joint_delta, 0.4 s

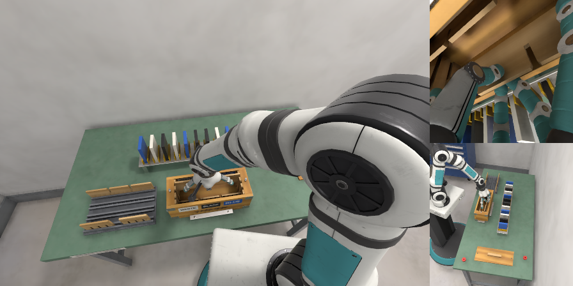R joints -47 10 137 -27 23 56, 369 266 135, 27 3 -96, 93 26 27, 3, tips 0 -8 146, 90 -29 145, 6 8 147, -7 9 148, -90 -29 145. Torso joints 667. Base. Camera 15 197 826, 61 7 -79, 12 -99 0

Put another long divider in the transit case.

R472529545141431886497t500514492i500500500m489483487r507488492l500500500 B500500500
